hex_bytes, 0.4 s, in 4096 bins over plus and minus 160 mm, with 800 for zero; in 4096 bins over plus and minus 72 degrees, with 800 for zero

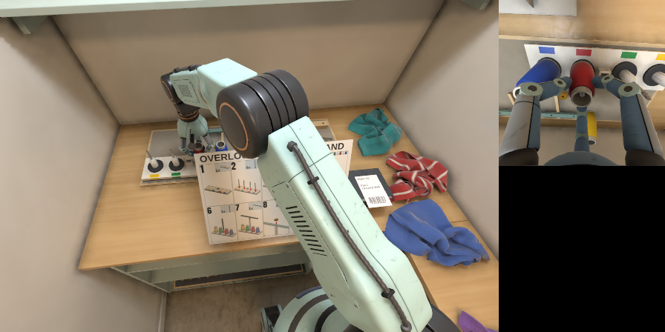R -174 596 502, 1 100 -1, -93 2 37, 35, tips 0 -25 146, 22 13 146, -22 13 146. Base. Camera 707, 0 81 59, 100 0 0

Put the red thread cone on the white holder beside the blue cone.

7FD7FD7F0800800800BE380075B8398C786D84A74186B849800800800
